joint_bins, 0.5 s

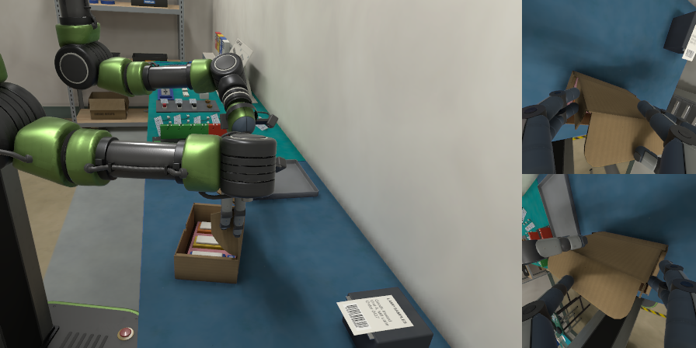R joints 1 8 85 74 -106 89, 470 -53 173, -15 54 -83, 21 -80 -56, 111, tips 0 -59 145, 12 77 146, -12 62 146. L joints -5 -4 103 58 -70 110, 491 47 159, 15 -37 -92, 34 -85 40, 82, tips 0 50 146, 12 -48 146, -12 -50 146. Torso joints 674. Base. Camera 551 -701 543, -3 89 -45, 100 7 7

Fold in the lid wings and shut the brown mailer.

100 115 154 73 137 131 222 128 128 128 128 128 128 128 128 128 124 129 124 124 107 117 162 128 128 128 128 128 128 128 129 129 128 128 128 128
